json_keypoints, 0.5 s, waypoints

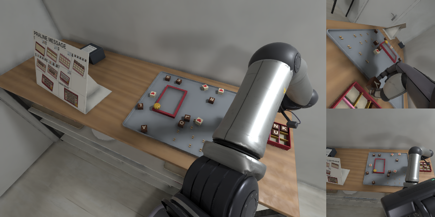R 103 -579 879, 4 2 -100, 95 32 4, 15, tips 12 18 105, 12 55 106, 6 37 57, -8 35 50. Base. Head -46 52. Camera 102 -57 1426, 43 -44 -78, -72 -70 0
{"arm": {"points": [98.1, -581.3, 998.8, 86.0, -584.9, 878.2, 119.4, -573.6, 879.7], "thumb": [12.5, 18.2, 104.6], "index": [12.4, 54.8, 105.9], "middle": [5.5, 37.3, 56.9], "ring": [-8.1, 35.1, 50.3]}, "base": [0.0, 0.0, 0.000], "head": [-0.801, 0.900]}

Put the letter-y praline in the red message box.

{"arm": {"points": [46.1, -621.1, 984.7, 40.1, -623.2, 864.5, 58.9, -616.3, 865.1], "thumb": [12.8, 24.1, 103.5], "index": [13.1, 48.6, 104.4], "ring": [-8.1, 35.1, 50.2]}}
